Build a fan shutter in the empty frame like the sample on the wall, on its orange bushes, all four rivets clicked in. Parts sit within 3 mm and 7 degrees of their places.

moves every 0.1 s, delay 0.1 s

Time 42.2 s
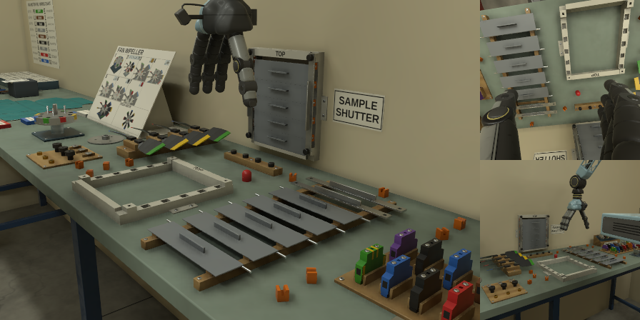C516 R492536483500600500452500588152t500408676i530590678m500590678r470590678e443380423

hold
Ri500503499r500503499
Ri500513494r500513494
Ri500520490r500520490
Ri500528483r500528483
Ri500521485r500521485
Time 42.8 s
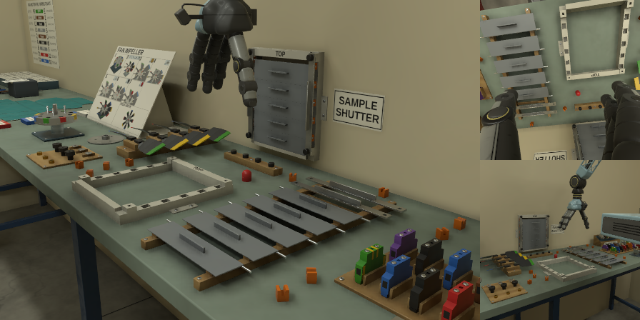C516 R492536483500600500452500588152t500408676i530606671m500590678r470606671e443380423

Ri500511491r500511491
Ri500505496r500505496
hold
Ri500507494r500507494
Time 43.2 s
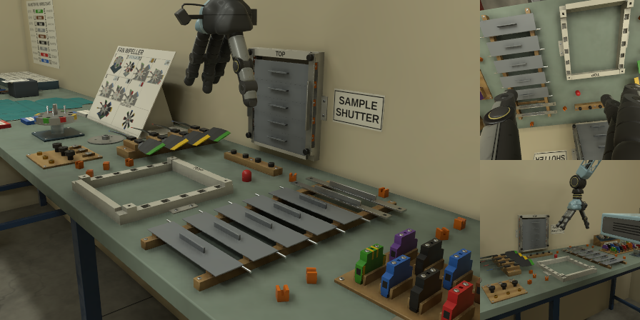C516 R492536483500600500452500588152t500407676i530619662m500590678r470619662e443380423

R495495500499499501500t500504500m500497500
R488488501497498504500t500507500m500493500
R477478503495497507500t500510500m500490500
R468471506494496510500t500510499m500490499
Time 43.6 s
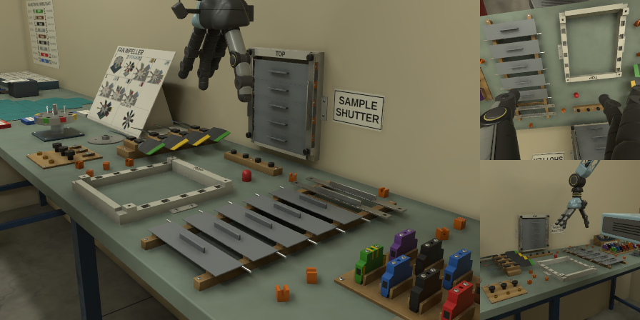C516 R487531483495600496450501587145t500414676i530624657m500583679r470624657e441379422

R460464508493495512500t500510499m500490499
R456459509494494514500t500508500m500490500
R457460509495494514500t500507500m500490500
R461465508496494513500t500506500m500489500
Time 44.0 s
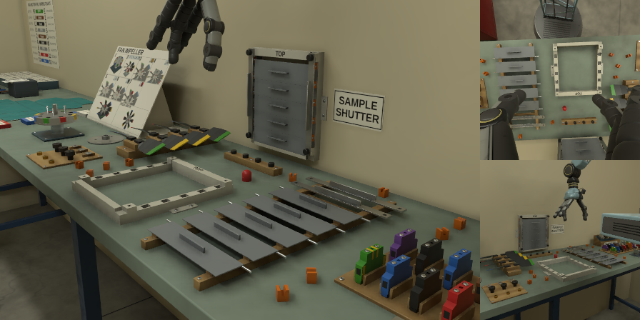C516 R472518486482598489444499583124t500424676i530625657m500571678r470625657e436375422

R470473507497495511500t500507500m500489500
R479481506498497508500t500507500m500489500
R488489503499498505500t500508499m500495500
Rt500508500m500495500
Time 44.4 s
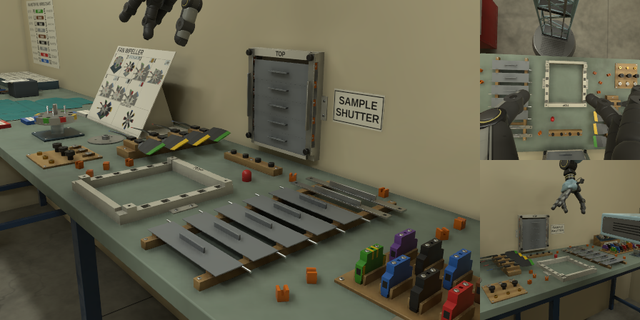C516 R461507488471594484439495579103t500431676i530625657m500558678r470625657e432373421

R499499500t500509500m500495500
Rt500509500
Rt500502500m500492500
Rt500514500i500497503m500473497r500497503
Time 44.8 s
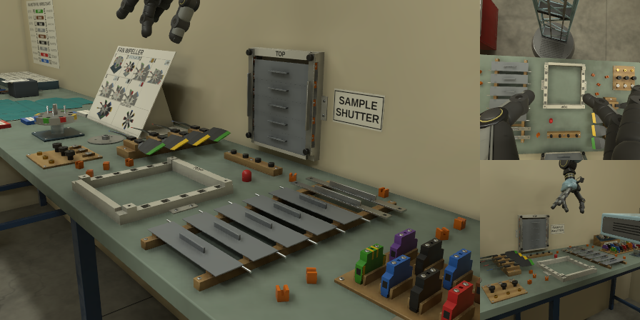C516 R460507488470594483439494579089t500441676i530625657m500553678r470625657e432373421

Rt500499500i500500499m500501500r500500499
R500501500t500501500i500501499r500501499
R500505500t500504500i500502498m500509501r500502498e500506499
R500512500t500503500m500504500e500513499
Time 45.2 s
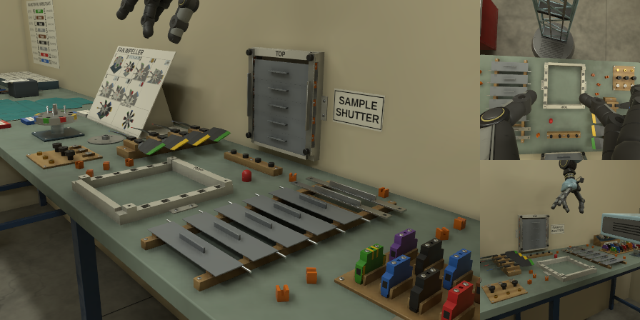C516 R460507488470594483439494579082t500444676i530624657m500550678r470624657e432373421

R500520499t500501500m500503500e500520499
R500525500e501523501
R500528500e502525501
R500527500e502524501
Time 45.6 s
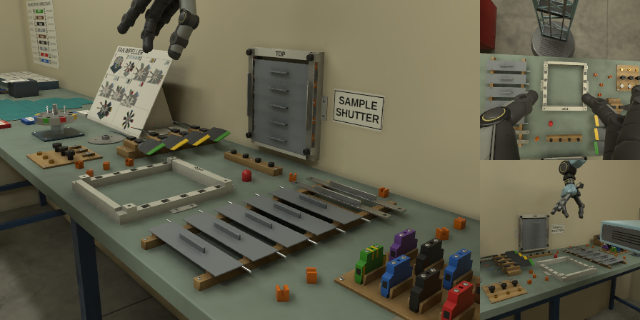C516 R460516488470594483439494579083t500446676i530625657m500552678r470625657e432380421

R500524500e500522500
R500522500e499521500
R500521500e499522499
R500521500e499522499
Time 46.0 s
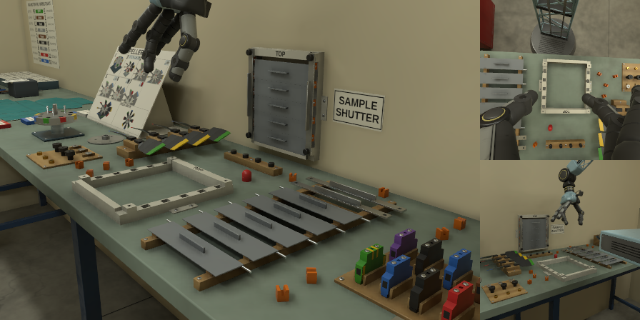C516 R460526488470594483439494579083t500446676i530625657m500553678r470625657e433389422

R500522499e500522499
R500521500e499521500
R500522500e500522500
R500522500e500522500
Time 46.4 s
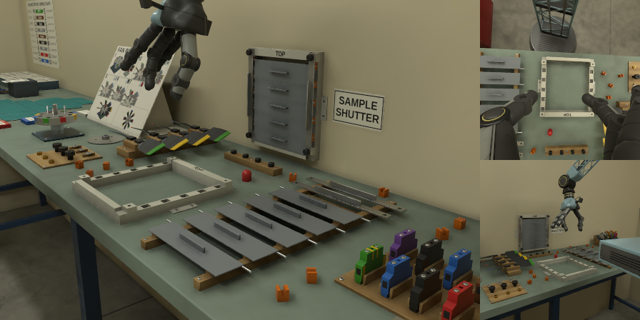C516 R460535488470594483439494579083t500446676i530625657m500553678r470625657e433398422

R500521499e499522499
R500516500e496520498
R500510500e496514498
hold
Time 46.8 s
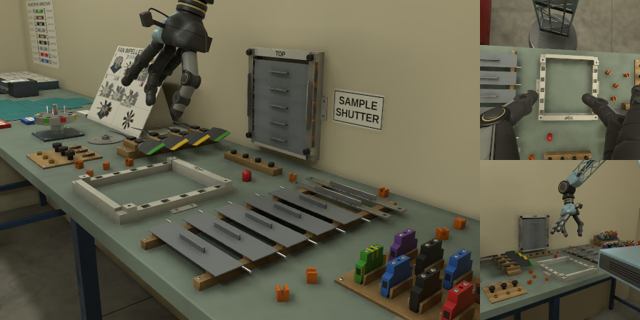C516 R460542488470594483439494579083t500446676i530625657m500553678r470625657e432407421

hold
hold
hold
hold
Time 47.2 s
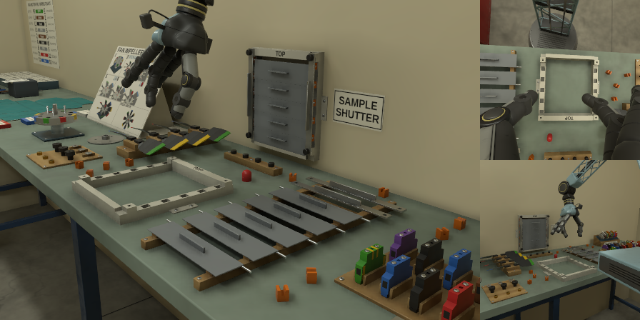C516 R460543488470594483439494579083t500446676i530625657m500553678r470625657e432409421

R506501498t500503500m500497500
R515501496501499499500t500506500m500493500
R530503491501498498500t500509500m500490500
R542504487501496497500t500511500m500489500
R554506483502495497500t500512500m500489500
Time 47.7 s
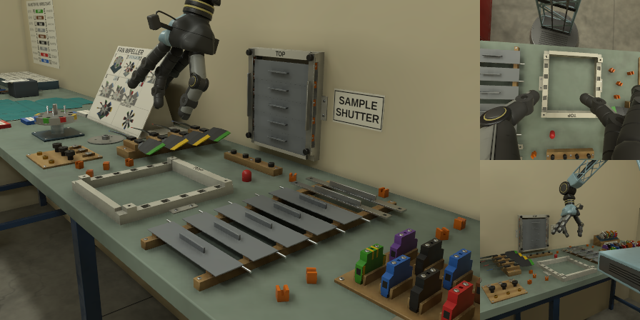C516 R466543487471594484438495578073t500450676i530625657m500547678r470625657e434410420

R561507482502495496500t500512500m500488500
R564507480502495495500t500512500m500488500
R564507481502494495500t500512500m500489500
R564507481503494495500t500510498i500498502m500487497r500498502
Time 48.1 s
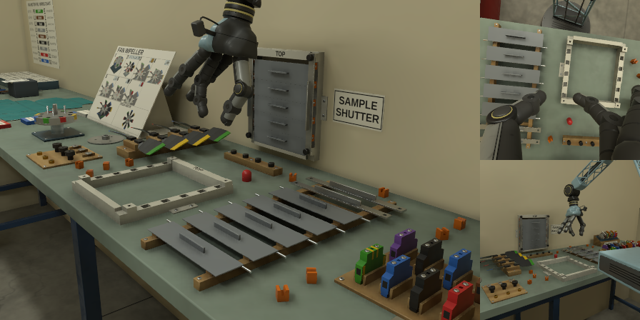C516 R490546479476596484432495574046t500463676i530625657m500533678r470625657e443415418

R564508481503494495500t500502499i500501500m500499500r500501500
R564509480503495495500t500502500m500499501
R563510481503495495500t500510497i500498501m500487496r500498501
R564511481503494495500t500501500i500499500m500500501r500499500
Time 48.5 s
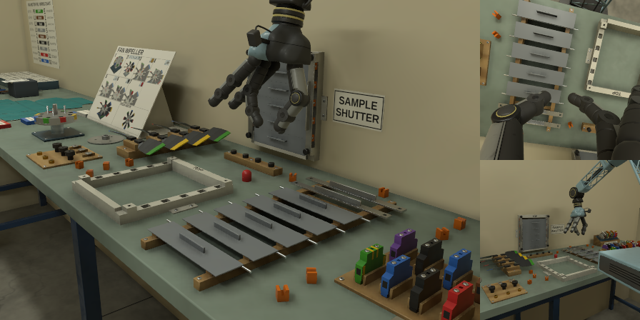C516 R516549472483598487426496568032t500471675i530625657m500526678r470625657e454423414

R563511481502494495500i500502498m500503501r500502498
R564512481502494496500m500507502
R563513481503495496500t500498501i500505496r500505496
R563515481503495495500i500504496r500504496
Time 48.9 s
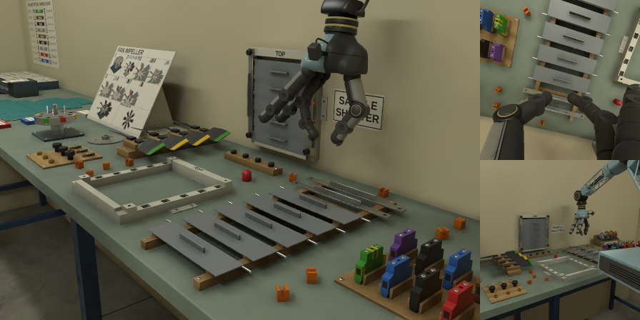C516 R542553464488599489421498561028t500473675i530621660m500525678r470621660e465435411

R563515481503495495500i500502498r500502498
R563515482503494495500
R563516482504494495500
R561516483504495495500
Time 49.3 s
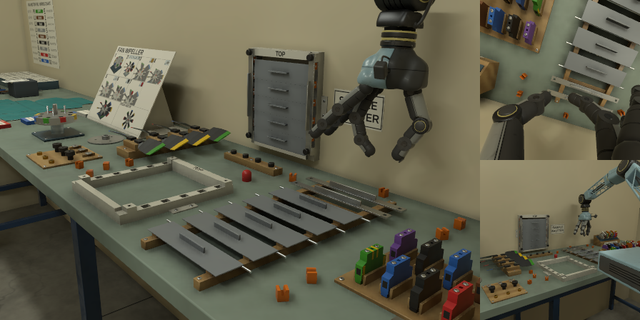C516 R568559457493600493417499555030t500472676i530624657m500525678r470624657e477451409

R558516484503495496500
R549518487502496496500
R538522490502497497500
R525524494502498497500
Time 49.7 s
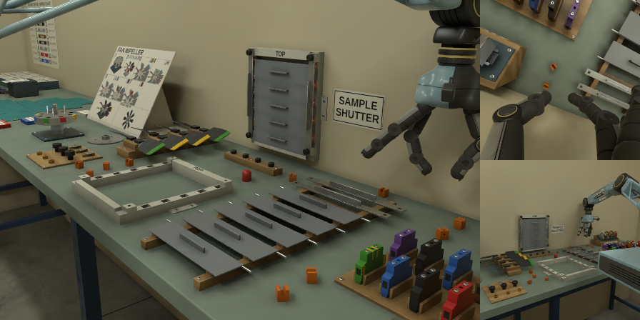C516 R591566450498600497413500550030t500472676i530625657m500525678r470625657e487472410

R515527497
R507526500500499498500
R502522501
R500513501
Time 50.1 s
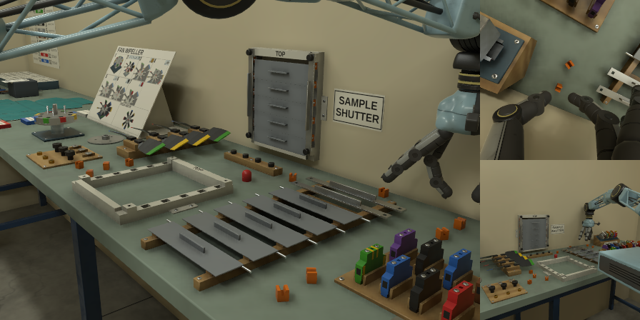C516 R599577448500600498412501548030t500472676i530625657m500525678r470625657e492485412

R499506500
hold
hold
hold
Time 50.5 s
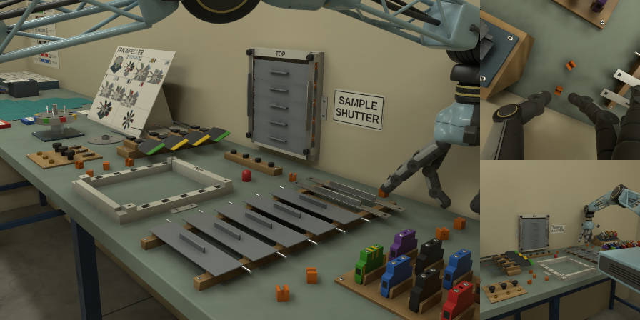C516 R598580448500600498412501548030t500472676i530625657m500525678r470625657e492485412

R501504500t500501500m500499500
R501509500501499500500t500505499i500497502m500493498r500497502
R501517501t500501500i500499500m500498500r500499500
R501520501501498499500t500505499i500497502m500494498r500497502
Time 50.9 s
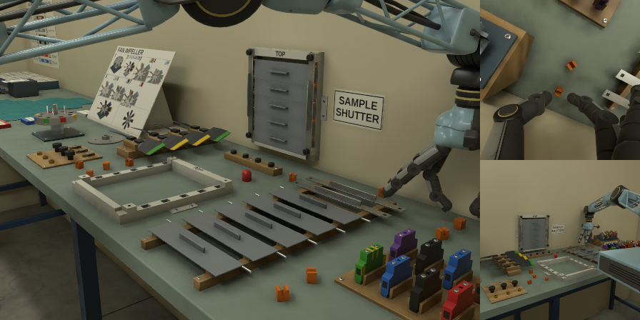C516 R599582448500600499412501547025t500474676i530623658m500522677r470623658e492486412

R501517502t500500501i500502498m500501501r500502498
R501511501t500504500m500498501
Rt500506500m500495501
Rt500505500m500496500
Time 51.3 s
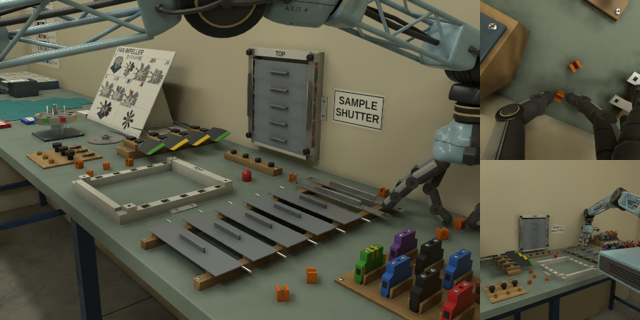C516 R599589449501600500411501546021t500476676i530623657m500521678r470623657e493490412

Rt500504500i500501500m500495500r500501500
Rt500504500m500496500
Rt500504500m500496500
Rt500503499i500498502m500495498r500498502
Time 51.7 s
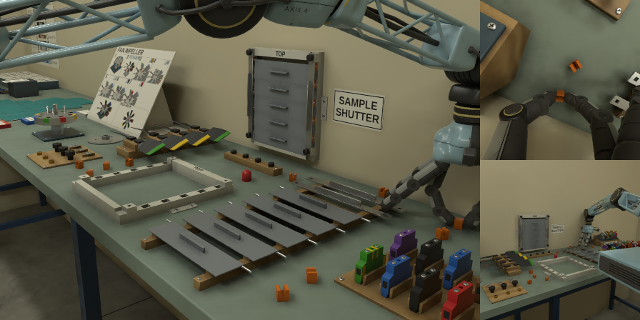C516 R599588449501600500411501546011t500481676i530625656m500516678r470625656e493490412

Rt500506497i500495504m500489495r500495504
Rt500510495i500491507m500483492r500491507
Ri500492506r500492506
R500500500t500510496i500492506r500492506
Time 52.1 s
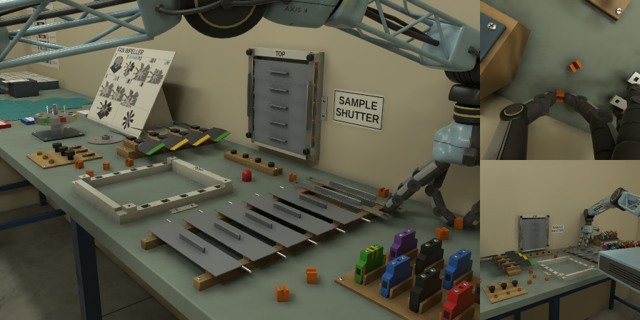C516 R599588449501600500411501546008t500483675i530618662m500514677r470618662e493490412

Ri500492506r500492506
Ri500492505r500492505
R500499500i500492505r500492505
R500494500i500492505r500492505
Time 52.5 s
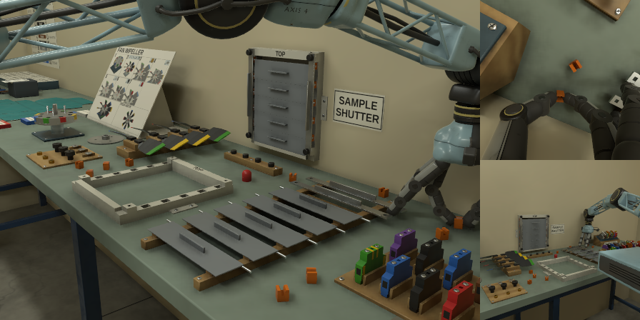C516 R599588449501600500411501546008t500483675i530612667m500515677r470609669e493490412

R499485500i500492505r500492505
R495471500i500492505r500492505
R488462502i500492505r500494503e491465489
R475466504500502499500i500493504
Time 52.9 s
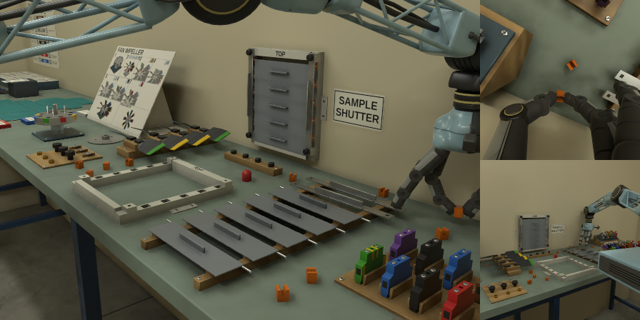C516 R598581449501600500411501546008t500483675i530603673m500515677r470600674e492486411

R463478506500503500500
R454487507500504501500i500498501r500498501
R449492508501505501500
R444495508501505501500
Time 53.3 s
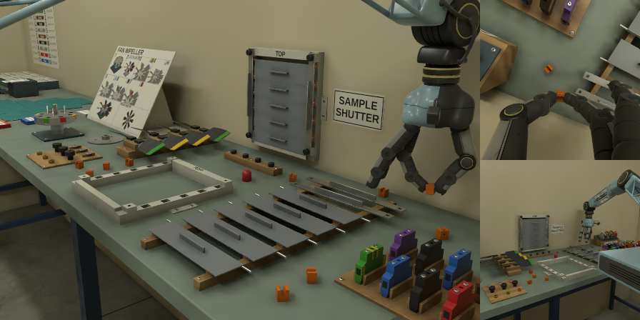C516 R580572452502600500414502550008t500483675i530597676m500515677r470596676e482459404

R438495508500505501500
R434495510500506501500
R432495511500506501500
R432496511500506501500
